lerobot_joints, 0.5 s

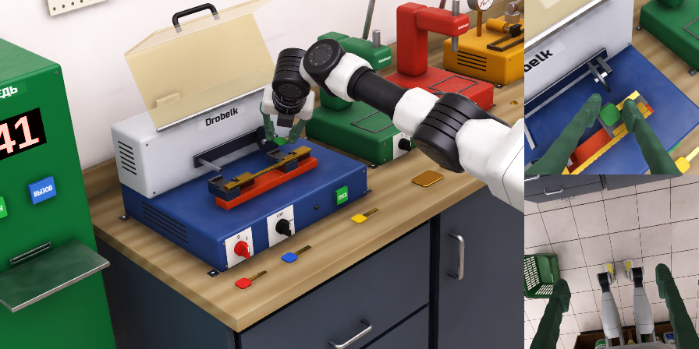R joints 166 3 -87 104 -84 39 -166, 432 10 196, 0 0 -100, 0 -100 0, 124. L joints 142 5 -141 13 -31 54 94, 969 257 174, 55 -31 -77, -69 -70 -21, 31. Torso joints 278. Camera -312 1344 962, 69 -55 -47, -65 -75 -8
{"right_j1.pos": 166.2, "right_j2.pos": 3.0, "right_j3.pos": -87.4, "right_j4.pos": 103.6, "right_j5.pos": -83.7, "right_j6.pos": 38.9, "right_j7.pos": -166.0, "right_grip.pos": 100, "left_j1.pos": 141.6, "left_j2.pos": 4.6, "left_j3.pos": -140.8, "left_j4.pos": 12.6, "left_j5.pos": -30.9, "left_j6.pos": 54.1, "left_j7.pos": 93.8, "left_grip.pos": 25, "t1.pos": 278.4}

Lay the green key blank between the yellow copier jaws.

{"right_j1.pos": 166.3, "right_j2.pos": 3.0, "right_j3.pos": -87.4, "right_j4.pos": 103.5, "right_j5.pos": -83.7, "right_j6.pos": 39.0, "right_j7.pos": -166.0, "right_grip.pos": 100, "left_j1.pos": 142.3, "left_j2.pos": 7.3, "left_j3.pos": -132.3, "left_j4.pos": 19.0, "left_j5.pos": -37.5, "left_j6.pos": 44.9, "left_j7.pos": 87.3, "left_grip.pos": 23, "t1.pos": 277.4}
